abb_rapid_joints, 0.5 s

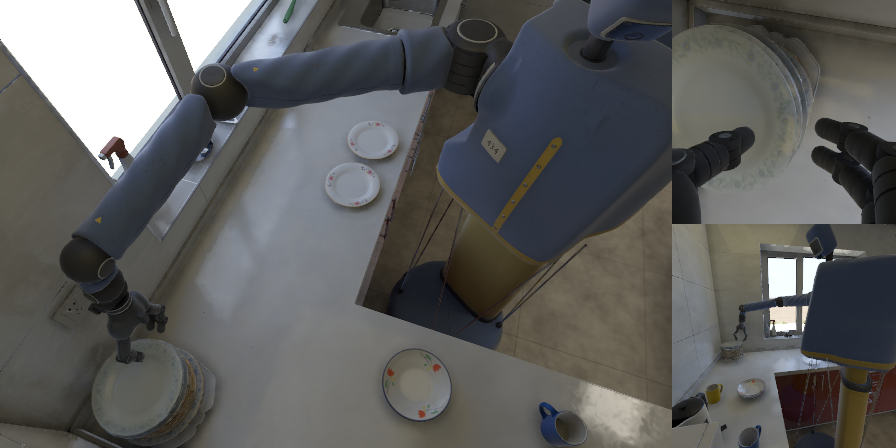R joints 91 29 -102 59 -70 8 -100, 1023 -271 224, 13 12 -98, -73 -66 -17, 57, tips 0 -40 177, 15 39 178, -15 39 178. Torso joints 862. Base. Camera 779 246 1253, -28 -43 -86, -81 58 -2
MoveAbsJ [91.1,28.9,-102.3,59.3,-70.3,8.5,-100.0], vmax, fine, tool0;
g_MoveTo 57.2;
Set_thumb [0.0,-40.3,176.5];
Set_index [15.2,39.5,177.8];
Set_middle [-15.2,39.3,177.7];
Set_torso [861.6];
Set_base [0.0,0.0,0.0];

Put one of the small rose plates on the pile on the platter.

MoveAbsJ [91.3,39.9,-100.1,78.0,-63.8,3.8,-93.3], vmax, fine, tool0;
g_MoveTo 26.1;
Set_thumb [0.0,-25.9,176.6];
Set_index [15.2,22.0,177.8];
Set_middle [-15.2,22.4,177.7];
Set_torso [855.9];
Set_base [-0.1,-0.2,0.0];
